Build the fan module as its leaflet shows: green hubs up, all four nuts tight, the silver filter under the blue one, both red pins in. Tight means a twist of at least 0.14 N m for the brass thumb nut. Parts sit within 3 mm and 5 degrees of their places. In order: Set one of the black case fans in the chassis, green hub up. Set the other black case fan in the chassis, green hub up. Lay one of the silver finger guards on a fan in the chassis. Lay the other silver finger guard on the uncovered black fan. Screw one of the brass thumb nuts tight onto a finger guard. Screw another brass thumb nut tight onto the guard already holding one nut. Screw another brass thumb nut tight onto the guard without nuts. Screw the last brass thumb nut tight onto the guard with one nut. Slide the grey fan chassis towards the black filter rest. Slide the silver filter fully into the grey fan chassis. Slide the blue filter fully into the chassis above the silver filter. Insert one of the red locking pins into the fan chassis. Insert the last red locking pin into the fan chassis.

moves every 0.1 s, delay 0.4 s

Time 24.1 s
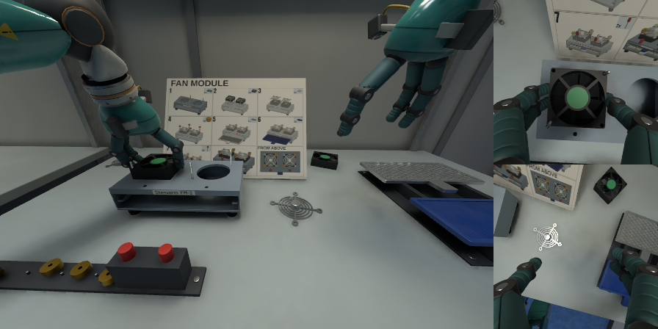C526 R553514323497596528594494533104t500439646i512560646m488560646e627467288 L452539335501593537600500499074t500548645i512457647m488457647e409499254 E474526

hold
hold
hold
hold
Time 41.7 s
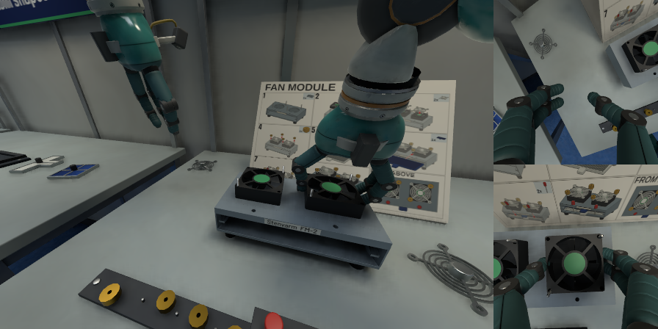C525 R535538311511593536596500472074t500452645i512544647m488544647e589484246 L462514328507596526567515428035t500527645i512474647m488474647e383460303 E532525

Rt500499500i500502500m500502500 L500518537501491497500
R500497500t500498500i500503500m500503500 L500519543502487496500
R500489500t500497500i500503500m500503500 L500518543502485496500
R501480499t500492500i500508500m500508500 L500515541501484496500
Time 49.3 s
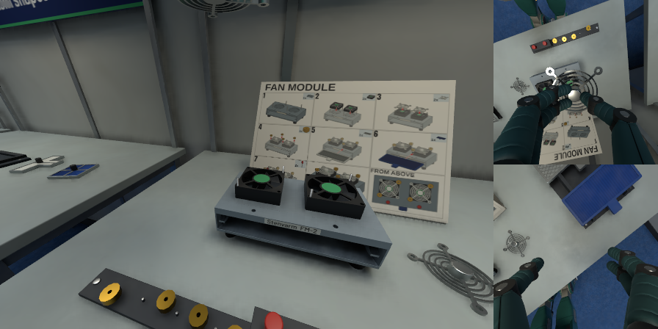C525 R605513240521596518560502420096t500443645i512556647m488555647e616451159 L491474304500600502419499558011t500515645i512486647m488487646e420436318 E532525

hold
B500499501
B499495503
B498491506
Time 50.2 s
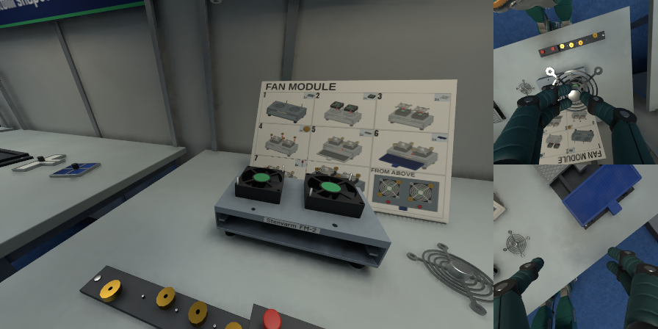C525 R605513240521596518560502420096t500443645i512556647m488555647e617451158 L493473299500600500418500557011t500515645i512486647m488487646e422430315 E532525

B494467521
B493466522
L501500500 B493464523
B493463523
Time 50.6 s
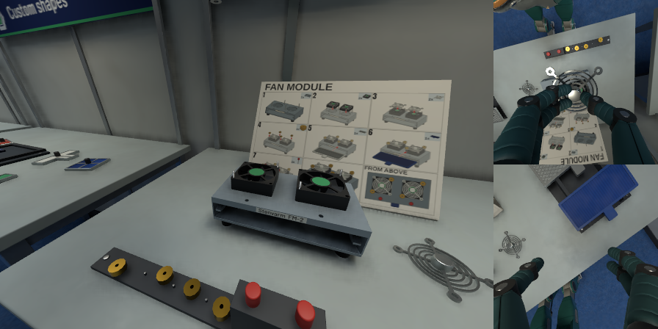C525 R610512239521596518560502420096t500443645i512556647m488555647e622450158 L498472298500600500418500557011t500515645i512486647m488488646e427429314 E532525

B493463523
B493464523
B493465523
B493467521
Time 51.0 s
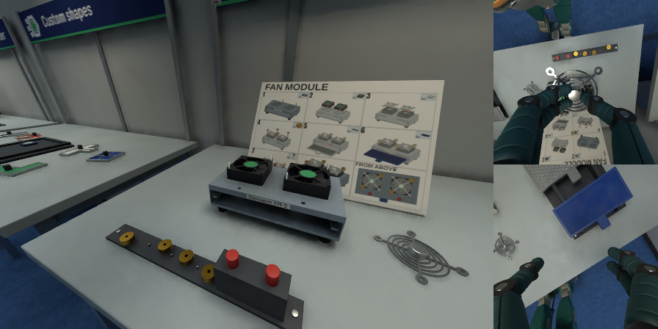C525 R607513234521596518560502420096t500443645i512556647m488555647e619451153 L494474292500600500417500556011t500515645i512486646m488488646e423431309 E532525

B494469520
B495472518
B495475516
B496479513
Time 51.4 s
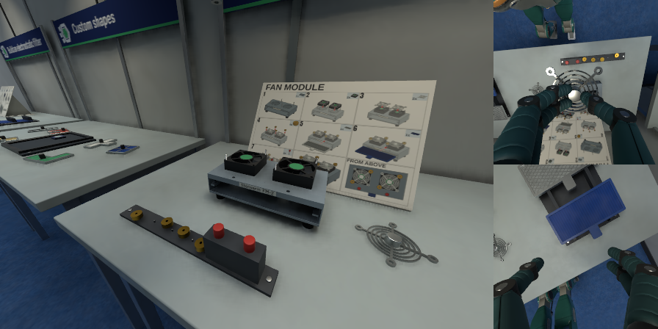C525 R606512235521596518560502420096t500443645i512556647m488555647e618450154 L494472294500600500418500557011t500515645i512486646m488488646e423429310 E532525

B497484510
B498489507
B498493504
hold
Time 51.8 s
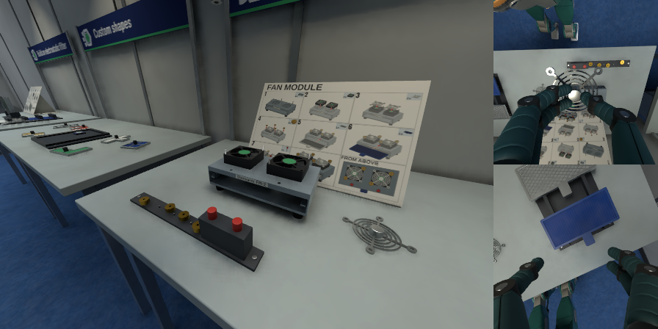C525 R606515235521596518559502420096t500443645i512556647m488555647e617453154 L494475295500600500418500558011t500515645i512486646m488488646e423432312 E532525

hold
hold
hold
hold
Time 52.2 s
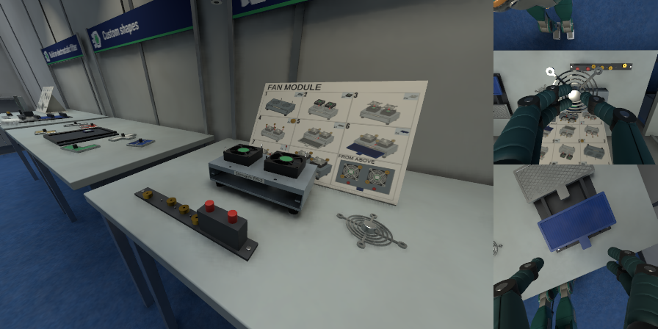C525 R607515238521596518560502420096t500443645i512556647m488555647e618452157 L495475297500600500418500557011t500515645i512486646m488488646e424432314 E532525

hold
hold
hold
Rt500509500i500495500m500495500 L501509512501500499500
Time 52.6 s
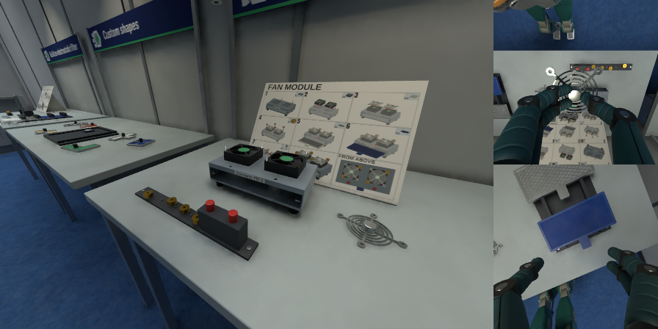C525 R607514238521596518560502420096t500443645i512556647m488555647e618452157 L495475297500600500418500557011t500515645i512486646m488488646e424432314 E532525

Rt500515500i500489500m500489500 L502519525503500498500
Rt500513500i500489500m500488500 L502524536506500496500
Rt500507500i500489500m500488500 L501525541510500494500
Ri500488500m500488500 L501526544512500493500
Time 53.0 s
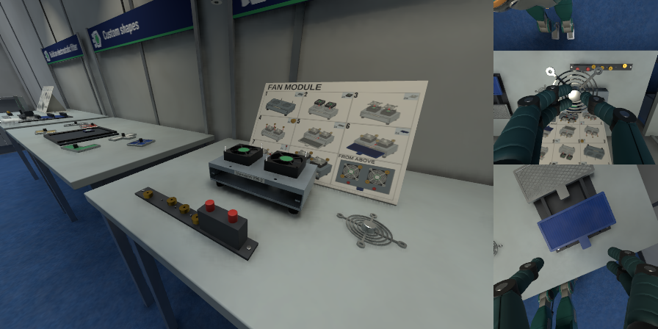C525 R607514238521596518560502420096t500443645i512555647m488555647e618452157 L495475298500600500418500557011t500515645i512486646m488488646e424432314 E532525

Rt500502500i500488500m500488500 L502525545512500493500
Rt500505500i500495500m500495500 L503524545509500494500
Rt500510500i500495500m500496500 L503525545506500497500
Rt500506499i500496499m500496499 L503527545501500500500
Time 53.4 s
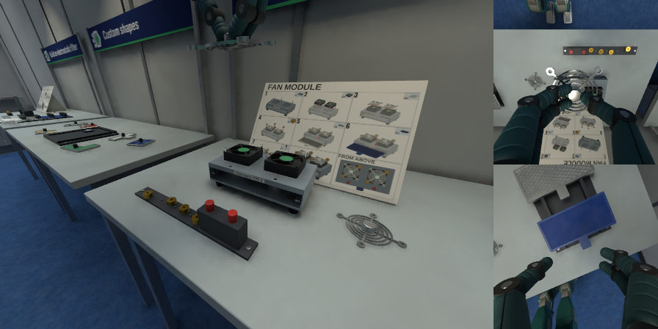C525 R607515238521596518560502420069t500457645i512543647m488542647e618452157 L496486314507599511418499557011t500515645i512486646m488488646e419438316 E532525

Rt500502500i500497500m500498500 L503530543495501503500e513513508
Rt500504500i500497500m500497500 L503534540491501506500
Rt500511499i500492499m500492499 L504538536490500507500
Rt500502500i500498500m500498500 L503543530490500507500
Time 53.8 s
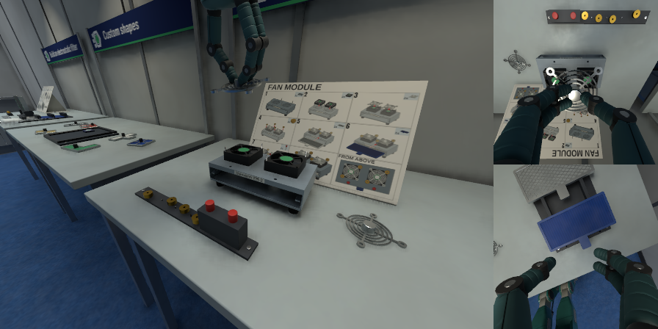C525 R607514238521596518560502420054t500463645i512534647m488534647e618452157 L497497334513597522418498557011t500515645i512486646m488488646e415444317 E532525

Ri500502500m500502500 L502543525491500506500
L501538516
L501529508498500501500
L500516503
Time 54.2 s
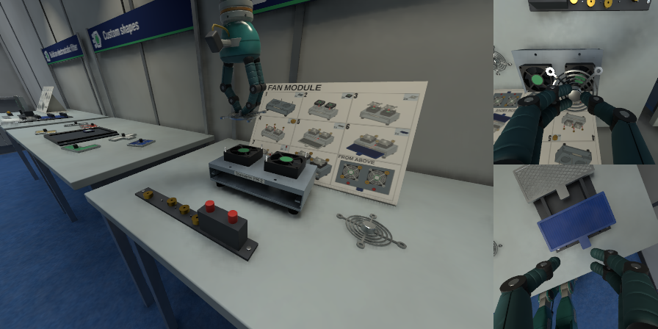C525 R607515238521596518560502420041t500470645i512528646m488528646e618453157 L498513351505600507418500558011t500515645i512486646m488488646e424452321 E532525

L500507501
hold
hold
hold
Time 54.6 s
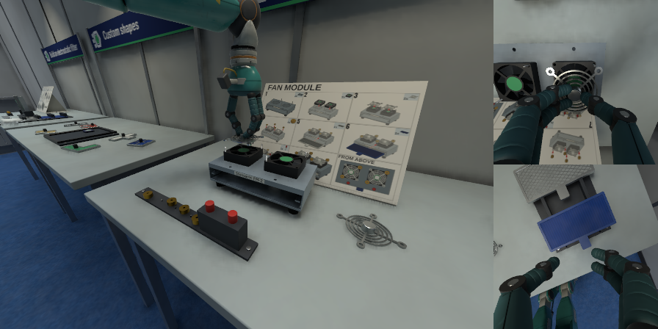C525 R607515238521596518560502420047t500467645i512531646m488531646e618453157 L499528357500600500418500558011t500515645i512486646m488488646e432461324 E532525

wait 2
L500500499
L499502498
L499503497500499500500
L499504496
L500504497
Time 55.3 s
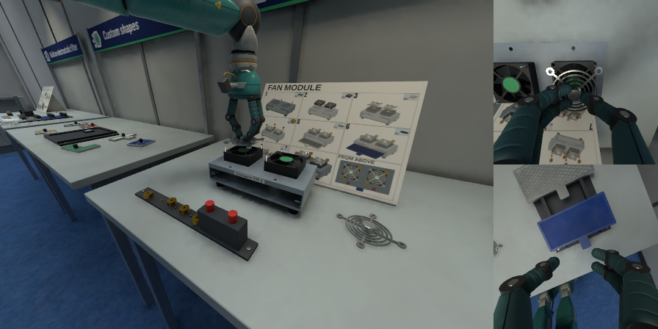C525 R607515238521596518560502420047t500467645i512531646m488531646e618453157 L499529357500600500418500558011t500515645i512486646m488488646e432462324 E532525

L500504499
L500505499
L500505500
L500505500
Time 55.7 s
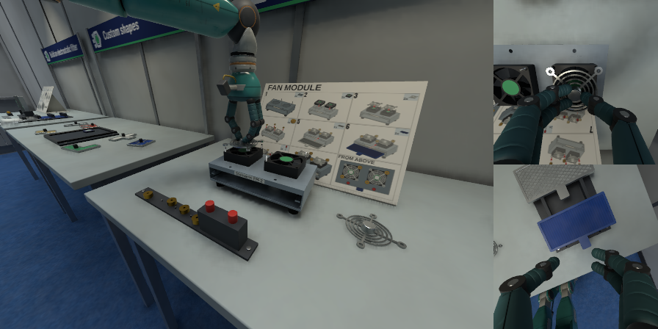C525 R607515238521596518560502420047t500467645i512531646m488531646e618453157 L498530356500600500418500557011t500515645i512486646m488488646e431462324 E532525

L500505500
L500505500
L500505500
hold
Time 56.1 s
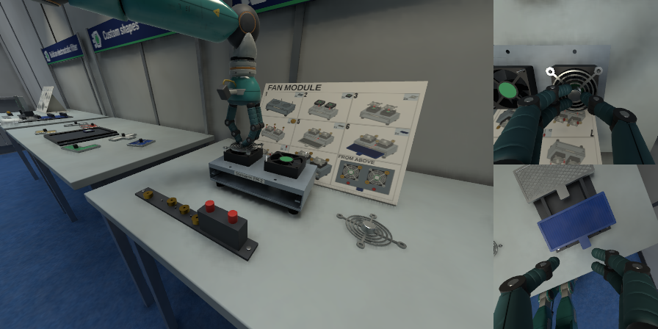C525 R607515238521596518560502420047t500467645i512531646m488531646e618453157 L498532355500600500418500557011t500515645i512486646m488488646e431463324 E532525

L500501500
L500501500
hold
hold
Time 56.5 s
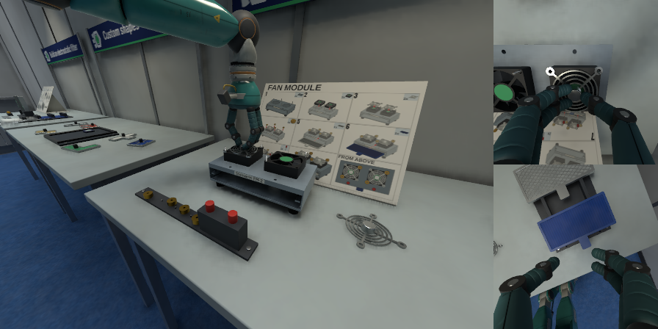C525 R607515238521596518560502420047t500467645i512531646m488531646e618453157 L498534355500600500418500557011t500515645i512486646m488488646e431464324 E532525

Lt500494498i500505498m500504499
Lt500499500i500501500m500501500
Lt500502500i500498500m500499500
Lt500503500i500497500m500497500
Lt500504500i500496500m500496500
Lt500508500i500491500m500490500
L500500500t500512500i500488500m500486500
Lt500512500i500487500m500486500
Lt500509500i500490500m500489500
Lt500501500
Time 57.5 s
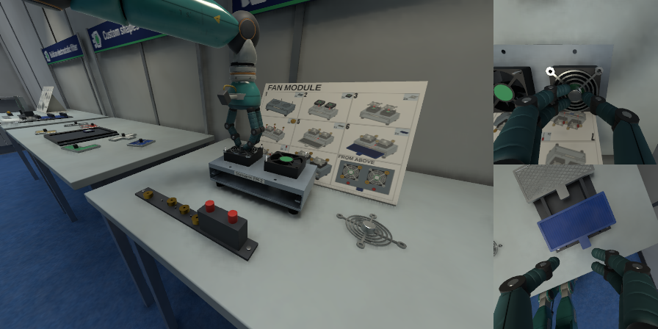C525 R607515238521596518560502420047t500467645i512531646m488531646e618453157 L498534355500600500418500557017t500519645i512483646m488485646e431464324 E532525

Lt500497500
Lt500496500i500500501m500502500
L501494499i500503500m500505500
L503485497i500505500
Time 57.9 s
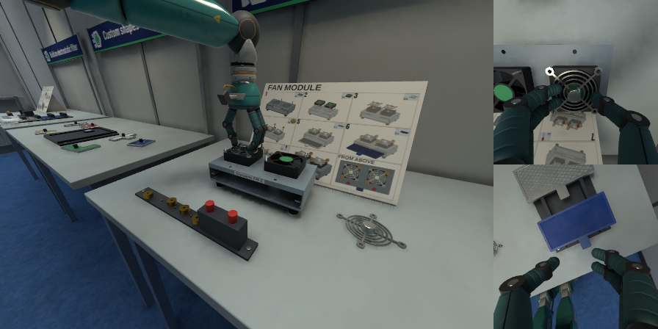C525 R607515238521596518560502420047t500467645i512531646m488531646e618453157 L498534355500600500418500557044t500531645i512470646m488470646e431464324 E532525

L512481491502503499500i500504500
L524484480504507496500
L535491470509513493500m500501500e505492500
L542498464514519490500
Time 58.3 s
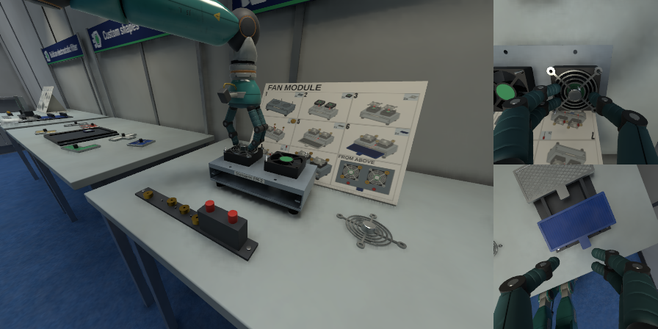C525 R607515238521596518560502420047t500467645i512531646m488531646e618453157 L499531355500600500418500557039t500528645i512471646m488472646e431463324 E532525

L545504461516523490500
L546508461516526493500
L546511462513528498500
L546514463507529505500e547505500
